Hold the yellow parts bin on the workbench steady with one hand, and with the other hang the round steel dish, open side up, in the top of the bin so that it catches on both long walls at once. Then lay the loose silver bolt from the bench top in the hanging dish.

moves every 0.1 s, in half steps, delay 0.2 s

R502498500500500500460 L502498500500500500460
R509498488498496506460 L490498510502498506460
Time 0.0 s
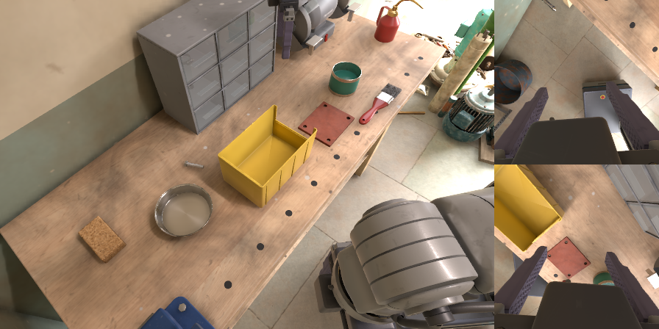C556 R518619417500600500492500600080e543556413 L527619268500600500492500600080e552556273

R517496473493490512460 L473496525503496516460
R528494455489482520460 L456494540505494524460
R534490445487478525465 L446490548507494530465
R539488438487476527500 L440484553507492534500
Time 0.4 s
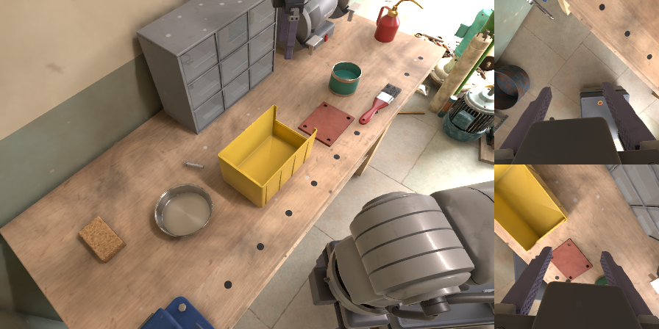C556 R520619413495600497487502599062e547556411 L524619271493600502491498600065e552556274

R539484436487476527500 L438480555506492536500
R539480436485476527500 L436476557506492536500
R539478436485476527500 L436470555509492534500
R539474434485476527500 L436466557508492536500
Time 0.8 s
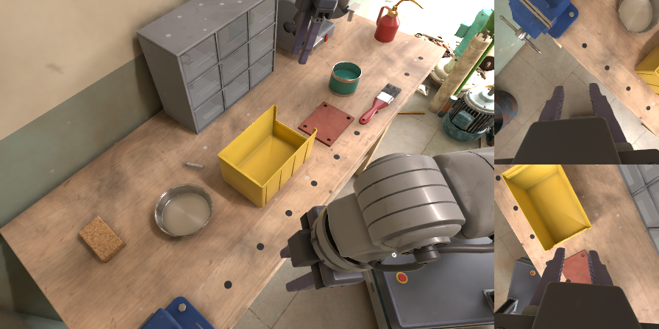C556 R527617401478596486470507595032e564556407 L511616281470595505487491599034e554556281

R539472434487476527500 L436462555508492536500
R541468436487476527500 L436458557507492534500
R541466436487476527500 L434454557507490534500
R541462434485476527500 L434450557508490536500
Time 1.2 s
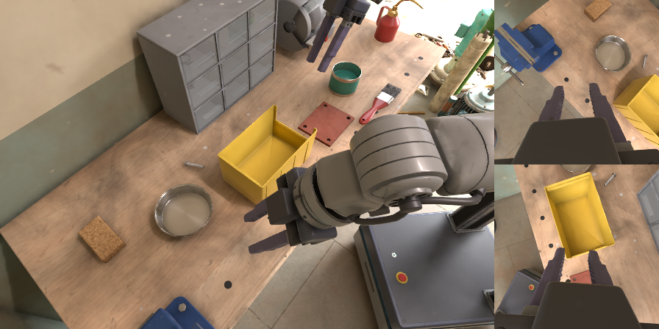C556 R535612387464589472453509588032e581556403 L498609293448585508484482597034e555556290

R541460432485476527500 L434446557508492536500
R543458432487474527500 L436442557509492534500
R543458434487476525500 L438442555509492534500
R539460440487478523500 L442444550507494532500
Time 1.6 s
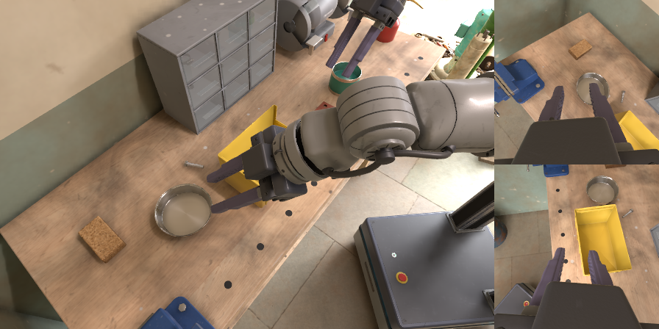C556 R543605374454577456437506577032e596556399 L484600305429570508483473595034e554556299

R536462447489480522500 L448448546505494528500
R526472463493486516500 L465462533505496520500
R513484483496494508500 L485480515
R502494494 L498492502
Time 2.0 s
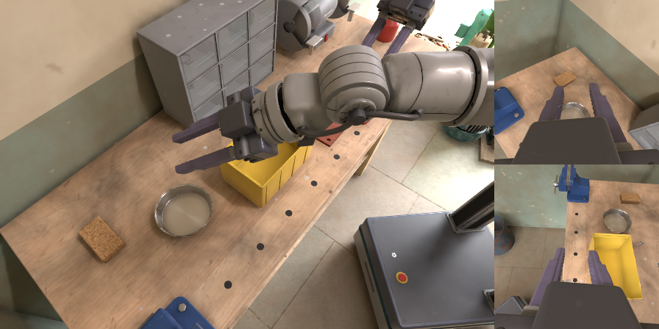C556 R551597362450566444426500567032e607556396 L472590315416553506485465593034e550556309

hold
hold
hold
hold
R502498500
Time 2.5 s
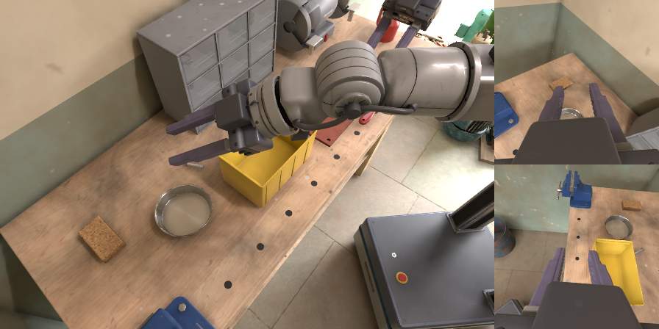C556 R552596361449564442425500566032e608556395 L471588316414551507486464592034e550556310

L502496498
hold
R502498498
hold
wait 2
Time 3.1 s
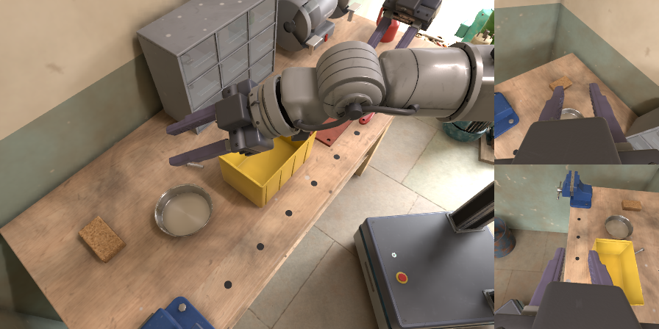C556 R552596361449564442425500566032e608556395 L471588315414551507486464592034e550556310

R502502500 L502502500
R502510500e498512502 L502510500e500512500
R502520500e498522502 L500518500e500522500
R500528500e498530502 L500526500e500530500
R500534500e498536502 L500534500e500536500
R502542500e498542500 L502542498e500542500
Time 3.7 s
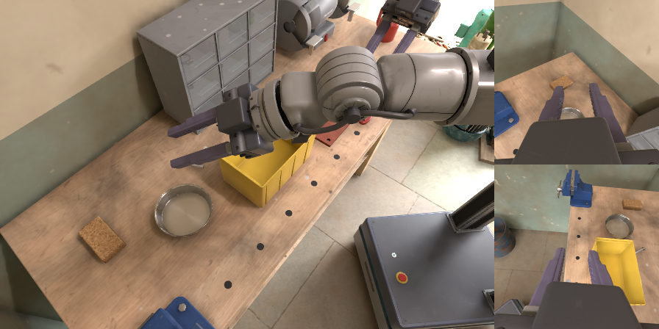C556 R552598361449564442425500566032e609558395 L471590315414551507486464592034e550558310

R502548500e498546500 L502548498e500546500
R502556500e496548498 L502554498e498548500
R500560498e494548496 L500558500e496548502
R500556498e494548498 L500556500500500502500e496548502
